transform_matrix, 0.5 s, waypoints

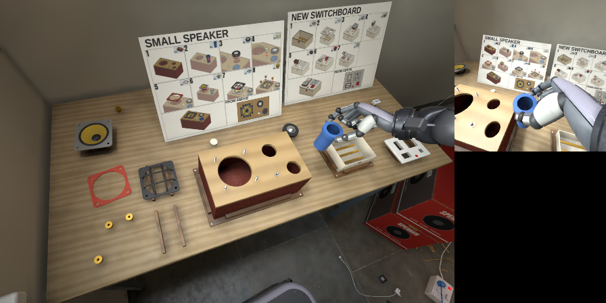R 526 -140 223, 18 65 -74, 97 -26 0, 23, tips 12 15 104, 12 64 105, 5 38 53, -9 36 47. Base. Camera 359 257 630, 43 -29 -85, -42 -90 9
matrix: 0.191 0.966 0.177 0.526 0.712 -0.260 0.652 -0.140 0.676 0.001 -0.737 0.223; gripper: 0.023; thumb: 0.012 0.015 0.104; index: 0.012 0.064 0.105; middle: 0.005 0.038 0.053; ring: -0.009 0.036 0.047
base: 0.000 0.000 0.000

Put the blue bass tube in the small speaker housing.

matrix: 0.189 0.966 0.175 0.513 0.712 -0.258 0.654 -0.064 0.677 0.001 -0.736 0.201; gripper: 0.008; thumb: 0.018 0.059 0.083; index: 0.021 0.017 0.079; middle: 0.005 0.037 0.054; ring: -0.009 0.035 0.048
